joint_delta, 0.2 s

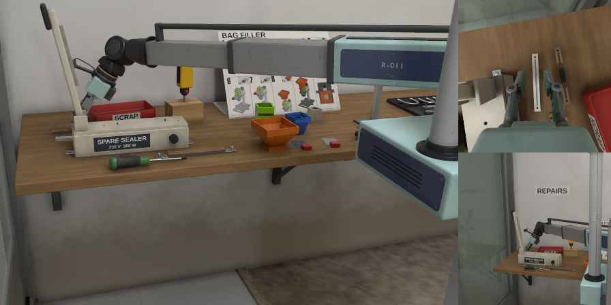R joints -44 85 228 228 24 -59 134, 723 763 831, 8 57 -82, 99 -14 0, 34. Torso joints 605. Base. Camera -733 817 1296, 88 -31 -37, -32 -95 3

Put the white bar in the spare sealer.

R501496500500505505496500 B500500500
